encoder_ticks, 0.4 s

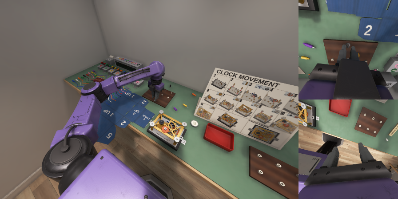R joints 152 58 69 108 75 143 -31, 370 -247 315, 0 0 -100, 46 -89 0, 62. L joints 81 50 106 90 -53 -123 -109, 555 268 53, 0 0 -100, 17 99 0, 16. Torso joints 671. Base. Head 32 46. Camera 118 43 537, 58 37 -72, 53 -85 0
3774,2703,2834,3281,2899,3671,1694,62,2969,2617,3255,3069,1440,650,812,16,671,0,0,2048,2414,2576

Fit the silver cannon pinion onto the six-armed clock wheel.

3774,2703,2834,3281,2899,3671,1693,62,2962,2616,3255,3069,1429,660,807,16,671,0,0,2048,2413,2576
